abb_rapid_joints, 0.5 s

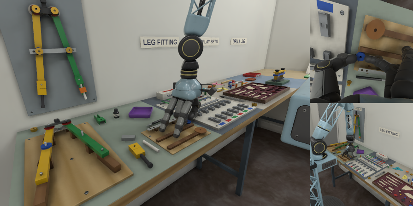R joints 6 32 15 137 -35 14 -54, 487 56 16, 0 0 -100, -9 100 0, 18, tips 0 -24 158, 30 116 164, 0 18 160, -30 117 164. Torso joints 489. Camera 140 532 297, 71 -63 -33, -67 -74 -4
MoveAbsJ [6.4,31.9,15.4,137.3,-34.8,14.1,-54.4], vmax, fine, tool0;
g_MoveTo 18.4;
Set_thumb [0.0,-23.7,157.6];
Set_index [30.3,115.5,164.1];
Set_middle [0.0,18.0,159.7];
Set_ring [-30.3,116.8,163.6];
Set_torso [489.2];

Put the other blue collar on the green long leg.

MoveAbsJ [14.1,25.7,28.4,134.5,-27.4,25.4,-62.7], vmax, fine, tool0;
g_MoveTo 3.3;
Set_thumb [0.0,-19.0,155.6];
Set_index [30.3,100.0,174.2];
Set_middle [0.0,11.0,156.7];
Set_ring [-30.3,102.2,173.1];
